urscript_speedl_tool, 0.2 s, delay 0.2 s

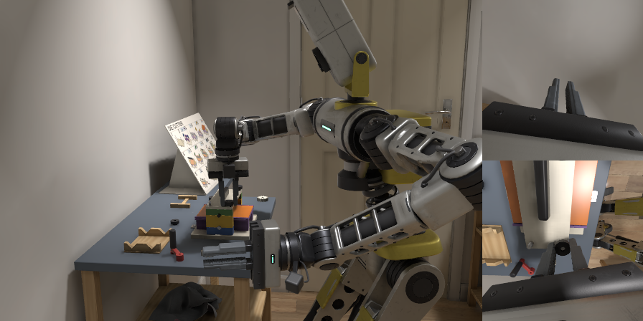R -44 399 1303, 0 100 0, 99 0 12, 25. L -62 342 784, -99 0 -12, 0 -100 0, 13. Base. Camera 511, -1 21 98, 100 2 0

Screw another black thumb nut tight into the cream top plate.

speedl(in_tool([0.002, 0.004, 0.000, 0.00, 0.00, -1.08]), a=5) # right
rq_move(162) # right
speedl(in_tool([0.000, 0.000, 0.000, 0.00, 0.00, 0.00]), a=5) # left
rq_move(225) # left
set_base([0.000, 0.000, 0.00])
